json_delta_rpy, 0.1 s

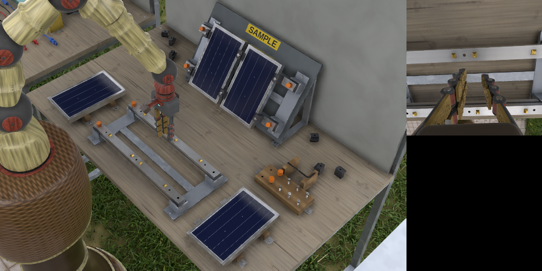R 466 -159 122, -3 2 -100, 1 -100 -2, 28. Base. Camera -291 -1207 1475, 45 51 -73, 75 -66 0

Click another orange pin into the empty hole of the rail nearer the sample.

{"arm": {"position": {"x": 12.3, "y": -24.8, "z": 0.5}}}
